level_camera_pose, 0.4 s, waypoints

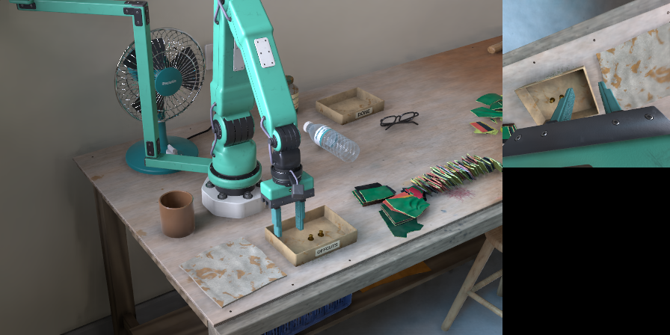R 75 956 1345, 5 99 -9, -89 0 -45, 45. Camera 1805, -1 51 86, 100 1 0
R519739586505599491411500455045

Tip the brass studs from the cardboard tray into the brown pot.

R519743587505599491411500455045
